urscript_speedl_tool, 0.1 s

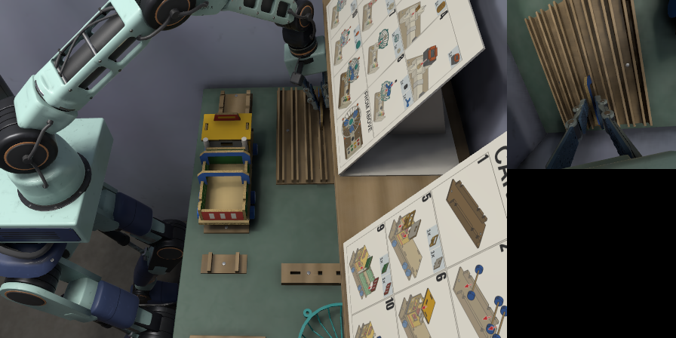R 101 974 884, 24 97 -1, -97 24 4, 18. Base. Camera 1024, -6 82 57, 100 7 0

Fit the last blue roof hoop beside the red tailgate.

speedl(in_tool([0.000, 0.000, 0.000, 0.00, 0.00, 0.00]), a=5)
rq_move(242)
set_base([0.000, 0.000, 0.00])
